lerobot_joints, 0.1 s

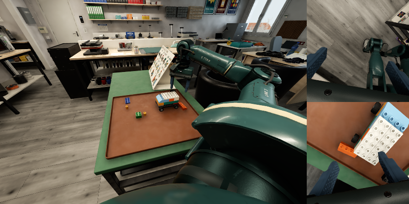R joints 85 89 -70 95 -89 106 79, 365 -525 1004, -1 0 -100, 95 30 -1, 74. L joints 131 89 -107 137 108 -106 50, 272 331 1023, 1 0 -100, 1 -100 0, 110. Torso joints 356. Base. Head -44 37. Camera 92 -60 1297, 57 -55 -60, -69 -72 0
{"right_j1.pos": 84.9, "right_j2.pos": 88.6, "right_j3.pos": -70.0, "right_j4.pos": 95.1, "right_j5.pos": -88.8, "right_j6.pos": 105.5, "right_j7.pos": 79.0, "right_grip.pos": 67, "left_j1.pos": 131.1, "left_j2.pos": 89.4, "left_j3.pos": -106.5, "left_j4.pos": 136.6, "left_j5.pos": 108.4, "left_j6.pos": -105.8, "left_j7.pos": 50.3, "left_grip.pos": 100, "t1.pos": 355.5, "forward.pos": 0.0, "left.pos": 0.0, "turn_left.pos": 0.0, "pan.pos": -43.9, "tilt.pos": 37.2}

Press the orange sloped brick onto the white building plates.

{"right_j1.pos": 84.3, "right_j2.pos": 90.6, "right_j3.pos": -69.0, "right_j4.pos": 95.4, "right_j5.pos": -88.6, "right_j6.pos": 105.7, "right_j7.pos": 94.2, "right_grip.pos": 67, "left_j1.pos": 131.1, "left_j2.pos": 89.4, "left_j3.pos": -106.6, "left_j4.pos": 136.6, "left_j5.pos": 108.4, "left_j6.pos": -105.8, "left_j7.pos": 50.3, "left_grip.pos": 100, "t1.pos": 355.5, "forward.pos": 0.0, "left.pos": 0.0, "turn_left.pos": 0.0, "pan.pos": -43.8, "tilt.pos": 37.2}
